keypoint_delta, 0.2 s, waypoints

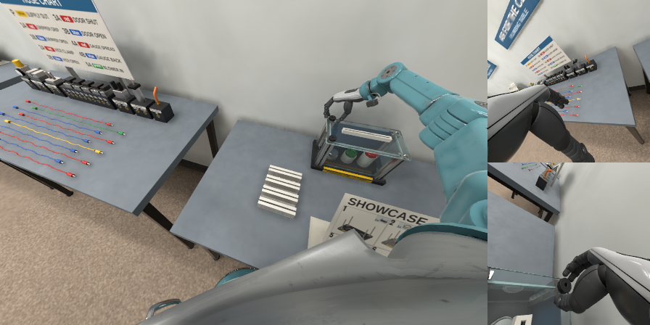R 382 427 581, -1 100 0, -64 -1 76, 36, tips 15 21 124, 24 72 125, 6 72 126. L -479 178 142, 0 100 0, 34 0 -94, 96, tips 15 12 123, 21 -106 124, 4 -106 125. Base. Head -20 52. Camera 1390, 0 79 62, 100 0 0

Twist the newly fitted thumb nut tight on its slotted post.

R500500500504500496498500503t500500500i500500500m500500500 L501500499499499501499499501 B500500500
